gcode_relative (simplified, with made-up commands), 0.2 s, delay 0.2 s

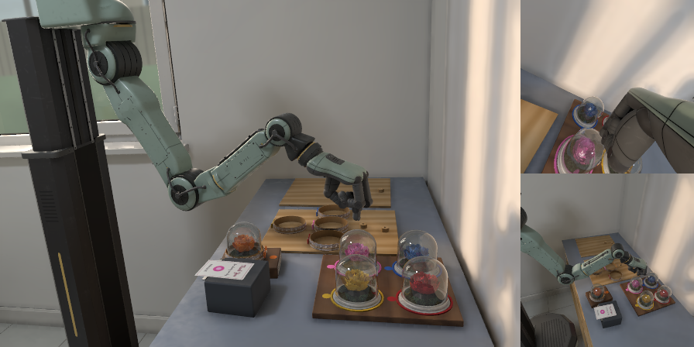R 726 -163 153, 18 -5 -98, 95 -27 18, 0, tips 28 52 97, 23 56 148, 8 53 90, -14 49 80. Base. Camera 750 -1186 550, -22 94 -27, 97 21 -8

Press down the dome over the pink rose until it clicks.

G91 G1 X-1.1 Y-0.5 Z-18.2
